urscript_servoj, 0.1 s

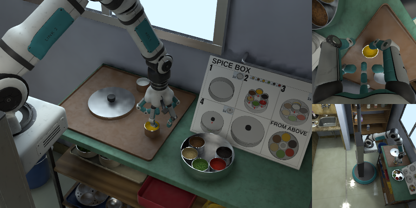R joints 27 48 105 -1 27 -98, 512 -234 99, 0 -1 -100, 32 95 -1, 56, tips 0 -47 147, 33 -11 146, 16 22 108, -20 28 147, -26 -8 108. Torso joints 861. Base. Camera -487 -673 1101, 69 31 -65, 41 -91 0
servoj([0.4746, 0.8427, 1.8293, -0.0160, 0.4651, -1.7052])
rq_move(164)
set_thumb([0.000, -0.047, 0.147])
set_index([0.033, -0.011, 0.146])
set_middle([0.016, 0.022, 0.108])
set_ring([-0.020, 0.028, 0.147])
set_little([-0.026, -0.008, 0.108])
set_torso([0.861])
set_base([0.000, 0.000, 0.0000])

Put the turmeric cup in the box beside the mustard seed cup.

servoj([0.4210, 0.8530, 1.8583, 0.0029, 0.4296, -1.7197])
set_ring([-0.021, 0.028, 0.146])
